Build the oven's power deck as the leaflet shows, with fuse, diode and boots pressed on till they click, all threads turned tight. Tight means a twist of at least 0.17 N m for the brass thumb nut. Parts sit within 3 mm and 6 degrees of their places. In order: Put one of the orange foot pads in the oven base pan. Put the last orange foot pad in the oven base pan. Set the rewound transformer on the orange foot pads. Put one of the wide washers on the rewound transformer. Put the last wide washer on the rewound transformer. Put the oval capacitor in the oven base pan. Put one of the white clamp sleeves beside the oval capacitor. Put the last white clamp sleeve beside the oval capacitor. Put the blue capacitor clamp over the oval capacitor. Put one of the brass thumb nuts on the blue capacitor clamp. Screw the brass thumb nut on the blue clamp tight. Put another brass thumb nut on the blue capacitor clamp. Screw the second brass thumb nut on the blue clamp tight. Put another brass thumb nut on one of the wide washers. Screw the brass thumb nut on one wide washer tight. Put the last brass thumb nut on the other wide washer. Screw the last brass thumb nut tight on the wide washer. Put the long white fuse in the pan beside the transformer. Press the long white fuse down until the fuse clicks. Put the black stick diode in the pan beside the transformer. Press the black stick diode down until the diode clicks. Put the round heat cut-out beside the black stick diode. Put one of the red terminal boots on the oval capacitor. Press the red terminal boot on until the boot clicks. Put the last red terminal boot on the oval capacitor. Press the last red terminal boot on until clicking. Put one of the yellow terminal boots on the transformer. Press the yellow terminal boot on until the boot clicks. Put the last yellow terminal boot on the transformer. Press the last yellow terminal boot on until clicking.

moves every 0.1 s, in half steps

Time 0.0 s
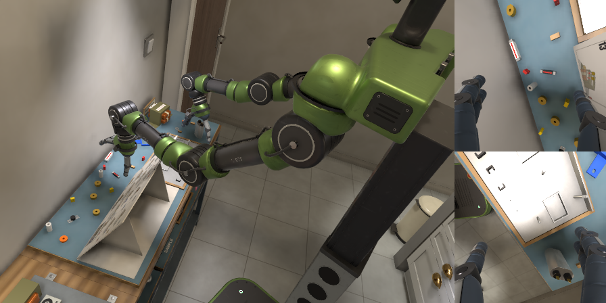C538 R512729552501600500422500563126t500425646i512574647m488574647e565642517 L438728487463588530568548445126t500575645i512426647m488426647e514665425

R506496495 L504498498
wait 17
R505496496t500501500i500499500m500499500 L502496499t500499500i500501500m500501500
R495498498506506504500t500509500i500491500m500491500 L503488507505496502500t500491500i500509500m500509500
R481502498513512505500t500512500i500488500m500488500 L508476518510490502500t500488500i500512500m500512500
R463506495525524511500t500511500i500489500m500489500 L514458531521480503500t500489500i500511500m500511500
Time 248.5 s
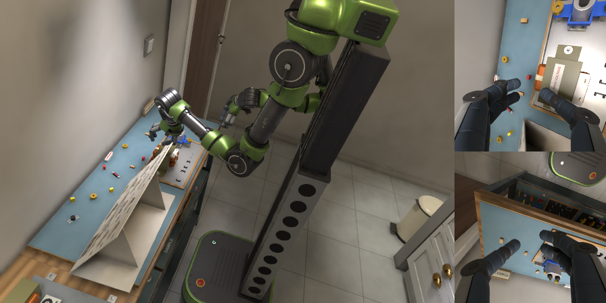C538 R541725576467594509515514402028t500476645i512522646m488522647e646657553 L473720513460587529587545483029t500524645i512477647m488477647e551675453

L431496413456588542500
L429498413446588532500
L427498415440586520500
L425498413438586506500
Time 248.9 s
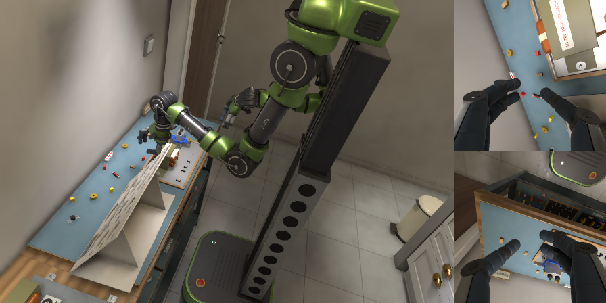C538 R541725576467594509515514402028t500476645i512522646m488522647e646657553 L462720501458586528559550436029t500524645i512477647m488477647e550675453

L421498411436582491500
L419500409438580480500
L417502407440578470500
L415504405448582472500
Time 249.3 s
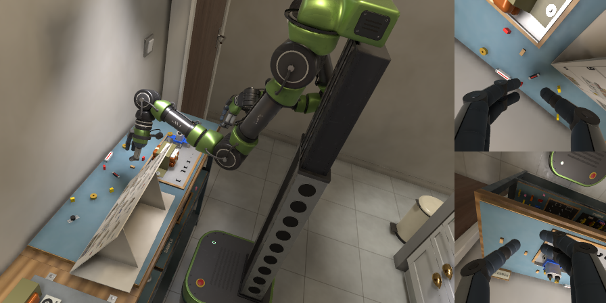C538 R541725576467594509515514402028t500476645i512522646m488522647e646657553 L451720487474595515526522406029t500524645i512477647m488477647e538672458

L417506405456588476500
L419510403466594480500
L421516405474598480500
L423524407480598476500
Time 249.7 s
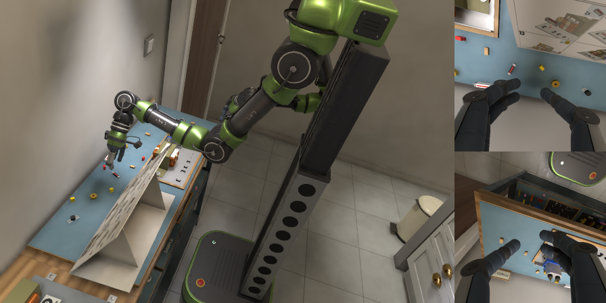C538 R541725576467594509515514402028t500476645i512522646m488522647e646657553 L440722475490599505487503401029t500524645i512477647m488477647e528669458

L425538411486596472500
L431562419490586470500
L441584432496570470500
L458596452498548476500
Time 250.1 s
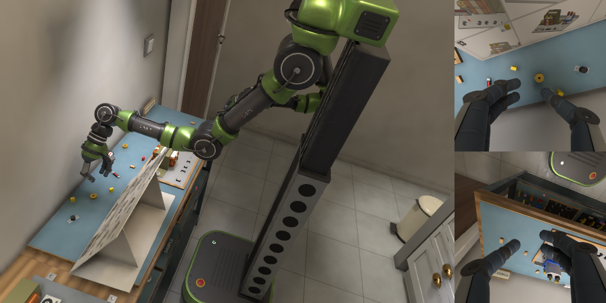C538 R541725575467594509515514402028t500476645i512522646m488522647e646657553 L428730460509600498439504421029t500524645i512477647m488477647e518664456

L474596470500526484500
L490580486
L498560494
hold
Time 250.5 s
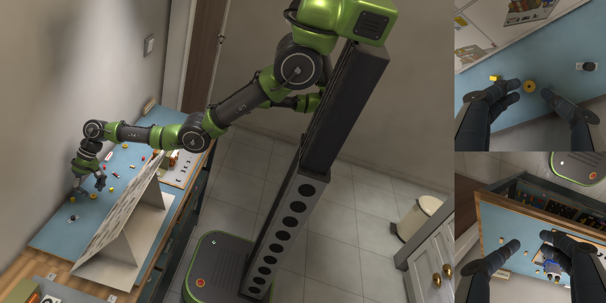C538 R541725575467594509515514402028t500476645i512522646m488522647e646657553 L425743456516599497431509428029t500524645i512477647m488477647e509658456

L502516500500500500500
hold
L500502500
hold
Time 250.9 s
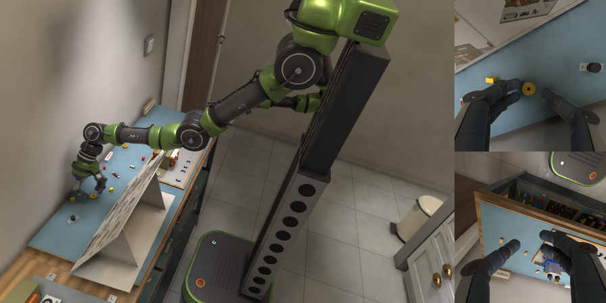C538 R541725575467594509515514402028t500476645i512522646m488522647e646657553 L425746456517599497431509428029t500524645i512477647m488477647e507657456

hold
hold
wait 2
L502496502
L504496502
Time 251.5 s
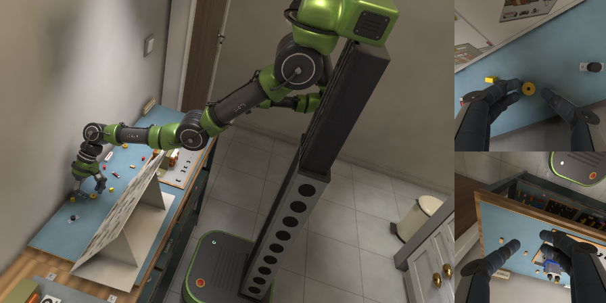C538 R541725575467594509515514402028t500476645i512522646m488522647e646657553 L425746456517599497431509428029t500524645i512477647m488477647e507657456

hold
hold
hold
hold
L502510502
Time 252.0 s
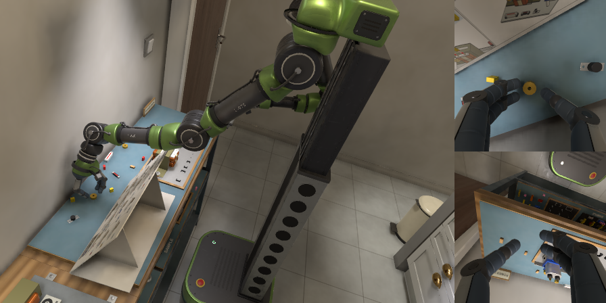C538 R541725575467594509515514402028t500476645i512522646m488522647e646657553 L425745456517599497431509428029t500524645i512477647m488477647e507658456

L504520504500500502500
L504526504
L502524502
L500518502
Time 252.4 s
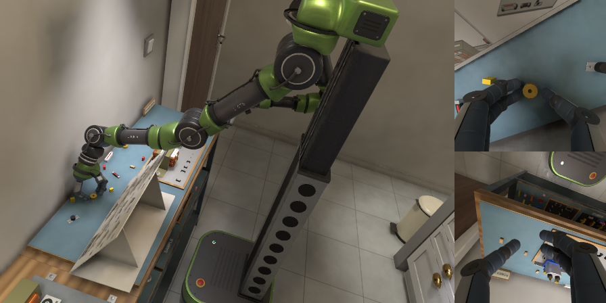C538 R541725575467594509515514402028t500476645i512522646m488522647e646657553 L425749457516599496431509428029t500524645i512477647m488477647e506656457

L502512500
L502508500
hold
hold
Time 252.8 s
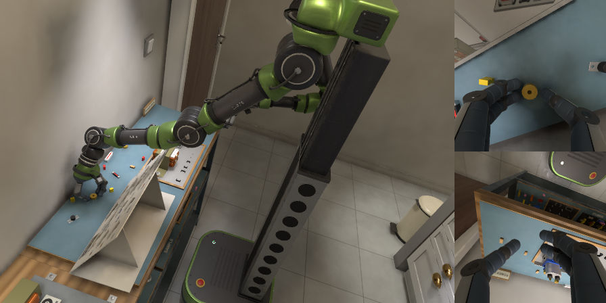C538 R541725575467594509515514402028t500476645i512522646m488522647e646657553 L425751457516599497431508428029t500523645i512477647m488477647e504655457

Lt500496500i500504500m500505500
Li500505500
Lt500495500i500505500m500506500
Lt500495500i500505500m500506500
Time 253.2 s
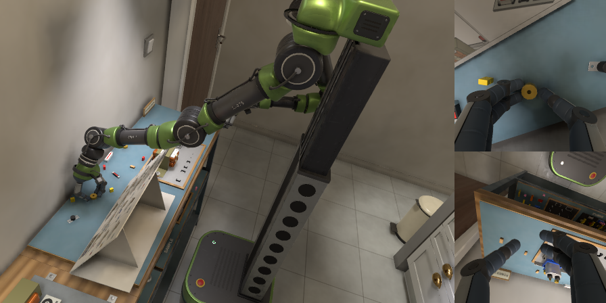C538 R541725575467594509515514402028t500476645i512522646m488522647e646657553 L425751457516599496431508428021t500520645i512482647m488482647e504655457

L504500500t500495500i500505500m500506500
Lt500495500i500505500m500506500
Lt500499499i500501499m500502499
Lt500491496i500506497m500507497
Lt500483492i500511495m500512494
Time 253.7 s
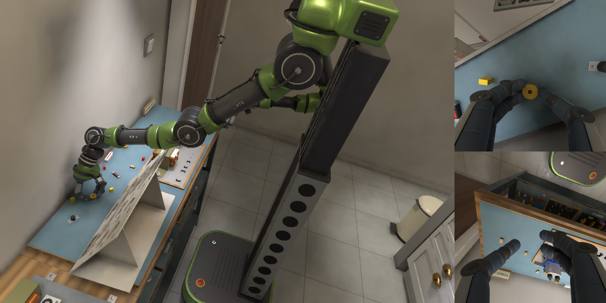C538 R541725575467594509515514402028t500476645i512522646m488522647e646657553 L425751457516599496431508428016t500519645i512485646m488486647e504655457

Lt500478490i500515494m500516493
Lt500480491
Lm500517493
Lt500482492
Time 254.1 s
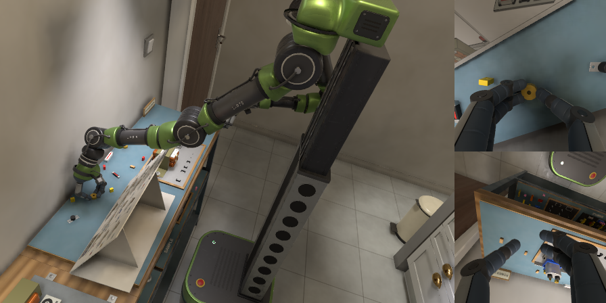C538 R541725575467594509515514402028t500476645i512522646m488522647e646657553 L425751457516599497431508428013t500516644i512486646m488486647e504655457

hold
hold
L502488500
L502474500
L504448504500500498500
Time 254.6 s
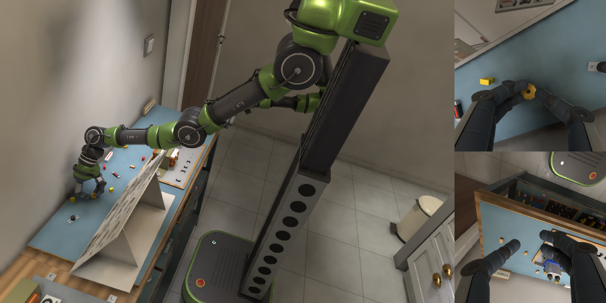C538 R541725575467594509515514402028t500476645i512522646m488522647e646657553 L425750457516599496431508428011t500515643i512489645m488485647e505656457

L512424512500502498500t500484493i500510495m500519491
L534404534500514496500
L562398558500528496500
L589408581502548496500
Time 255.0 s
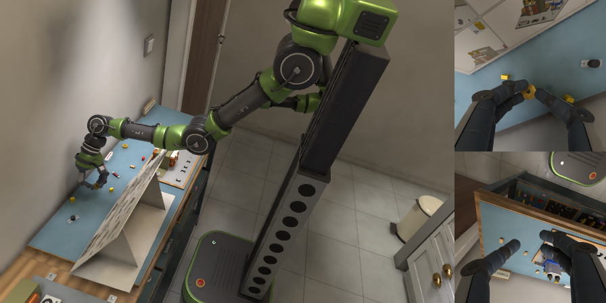C538 R541725575467594509515514402028t500476645i512522646m488522647e646657553 L428737461517598496428509432011t500515643i512489645m488485647e514662457

L607422593502564498500
L619440597502574498500
L625452597502580500500
L629464595502582500500
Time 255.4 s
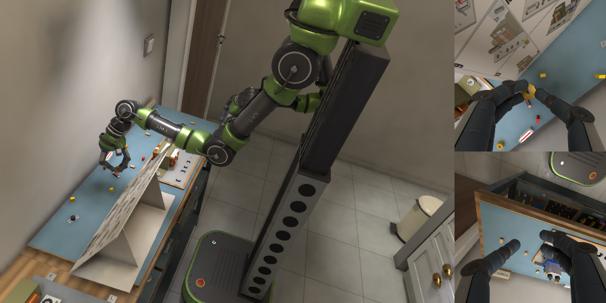C538 R541725576467594509515514402028t500476645i512522646m488522647e646657553 L445727475515598491409510461011t500515643i512489645m488485647e533671457

L631474593502584500500
L631490591502586500500
L627506587502586500500
L615538579500582500500
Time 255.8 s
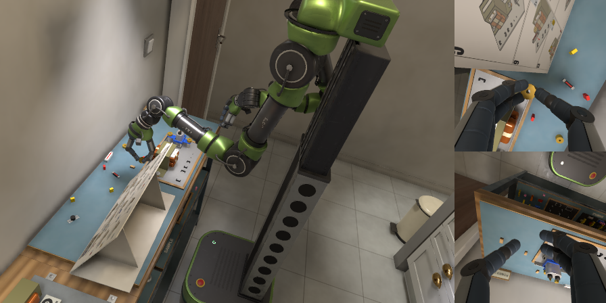C538 R541725576467594509515514402028t500476645i512522646m488522647e646657553 L464724489509599486401510505011t500515643i512489645m488485647e551675453

L599566567500572502500
L572588547500550502500
L544594528
L522582512502512500500t500485494i500510496m500520491
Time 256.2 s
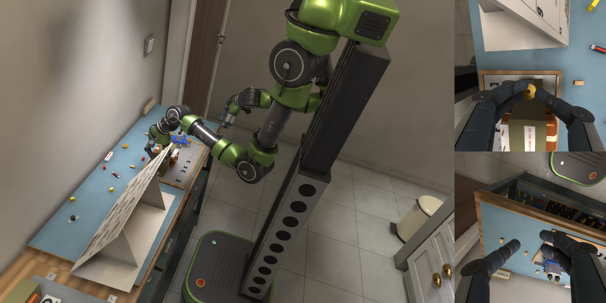C538 R541725576467594509515514402028t500476645i512522646m488522647e646657553 L477735498503598483407509535011t500515643i512489645m488485647e559676448

L508562504
L504538500
L502518500
hold
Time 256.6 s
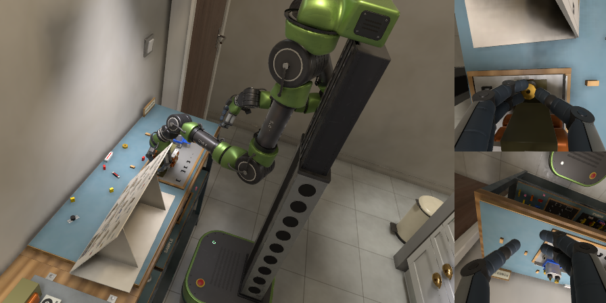C538 R541725576467594509515514402028t500476645i512522646m488522647e646657553 L478743499503599483408509537011t500515643i512489645m488485647e560676448

hold
hold
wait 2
L500500498m500521490
hold
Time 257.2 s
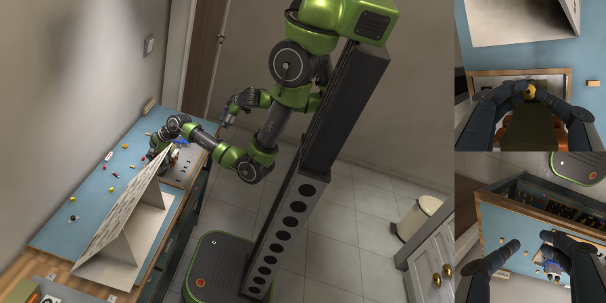C538 R541725576467594509515514402028t500476645i512522646m488522647e646657553 L478743499503599484408509537011t500515643i512489645m488485647e560676448

hold
L500486500
L500470500502498502500
L498448500504486508500
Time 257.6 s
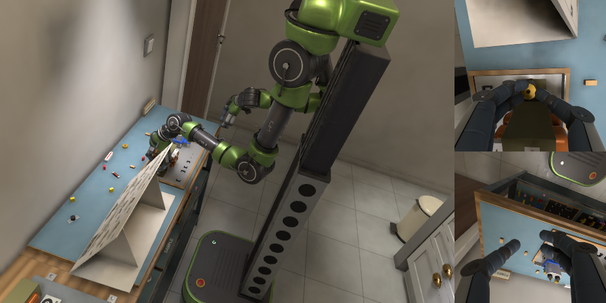C538 R541725576467594509515514402028t500476645i512522646m488522647e646657553 L478741499503599484407508537011t500515643i512489645m488485647e560676448

L498432500506468516500
L496426502510444524500
L494426504514422532500
L490434506518404536500
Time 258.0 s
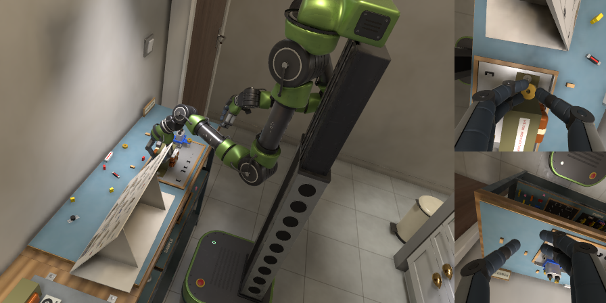C538 R541725576467594509515514402028t500476645i512522646m488522647e646657553 L477730499495599489400495509011t500515643i512489645m488485647e562676447

L486442508522394536500
L482450512526388536500
L480458512528386534500
L478464514532384532500
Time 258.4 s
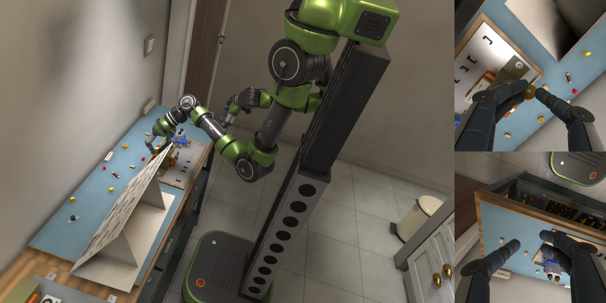C538 R541725576467594509515514402028t500476645i512522646m488522647e646657553 L474723501481598494415481451011t500515643i512489645m488485647e559676449

L478470514534384528500
L476472514538384526500
L476476514540386524500
L474480514548390524500t500485495m500521489
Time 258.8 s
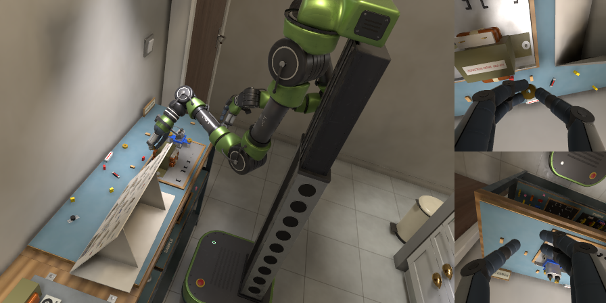C538 R541725576467594509515514402028t500476645i512522646m488522647e646657553 L470719504469595499462487409011t500515643i512489645m488485646e553675456

L474482512554394524500
L474486512564400527500
L474488510570404527500t500486495i500508497m500517492
L476492510574404523500t500490497i500505498m500514494
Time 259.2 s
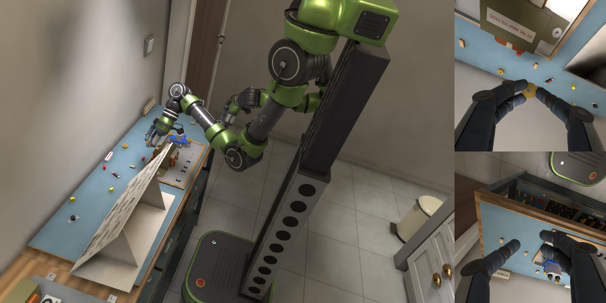C538 R541725576467594509515514402028t500476645i512522646m488522647e646657553 L466717506454588509513517402011t500516644i512488646m488488645e550674458

L476494510574404519500i500506497
L476496512572400509500
L476496514568398501500t500488496i500507497
L474498516562394492500t500486494i500509496m500515493
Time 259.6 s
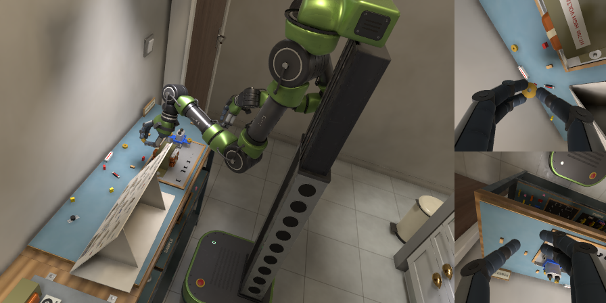C538 R541725576467594509515514402028t500476645i512522646m488522647e646657553 L461716508443581514556551435011t500516645i512488646m488488645e549674457

L472500516556392484500t500484493i500510495m500517492
L472502516550390476500t500483493i500511495
L470502516544388470500
L470504516542388470500t500484494
